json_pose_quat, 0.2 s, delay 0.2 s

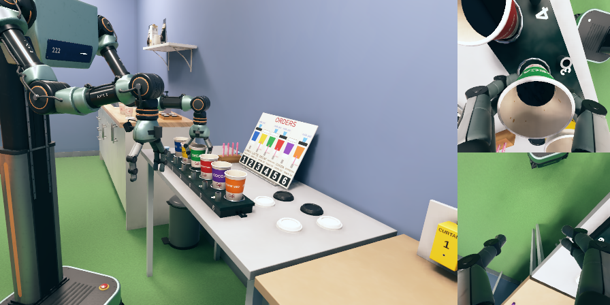R 584 -268 183, 0 0 -100, 19 98 0, 91, tips 0 -55 145, 12 53 147, -12 53 146. L 564 238 100, 0 0 -100, -99 -17 0, 53, tips 0 39 145, 12 -31 146, -12 -32 146. Base. Camera 985 -1016 459, -21 95 -24, 97 24 7
{"right": {"position": [0.584, -0.268, 0.183], "rotation": [0.001, 0.096, 0.995, 0.000], "gripper": 0.091, "thumb": [0.000, -0.055, 0.145], "index": [0.012, 0.053, 0.147], "middle": [-0.012, 0.053, 0.146]}, "left": {"position": [0.564, 0.238, 0.100], "rotation": [0.002, -0.764, 0.645, 0.001], "gripper": 0.053, "thumb": [0.000, 0.039, 0.145], "index": [0.012, -0.031, 0.146], "middle": [-0.012, -0.032, 0.146]}, "base": [0.000, 0.000, 0.000]}

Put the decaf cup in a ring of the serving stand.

{"right": {"rotation": [0.000, 0.096, 0.995, 0.000], "middle": [-0.012, 0.054, 0.146]}, "left": {"position": [0.566, 0.239, 0.083], "rotation": [-0.002, -0.764, 0.645, 0.000], "gripper": 0.055, "thumb": [0.000, 0.042, 0.146], "index": [0.012, -0.038, 0.147], "middle": [-0.012, -0.039, 0.147]}}
